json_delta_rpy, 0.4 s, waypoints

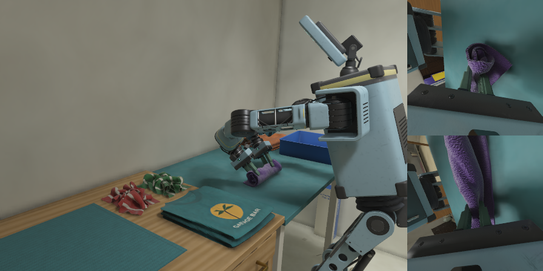R 422 -62 845, -68 20 -71, 72 -1 -69, 17. L 415 102 846, -68 -20 -71, 72 1 -69, 15. Base. Camera -267 1374 1381, 60 -76 -24, -78 -62 2

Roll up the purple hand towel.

{"right": {"position": {"x": 22.2, "y": 0.1, "z": -6.1}, "rotation": {"roll": -0.1, "pitch": 7.8, "yaw": 0.0}, "grip": 0.09}, "left": {"position": {"x": 18.2, "y": 0.0, "z": -6.3}, "rotation": {"roll": -0.2, "pitch": 7.8, "yaw": 0.0}, "grip": 0.08}}
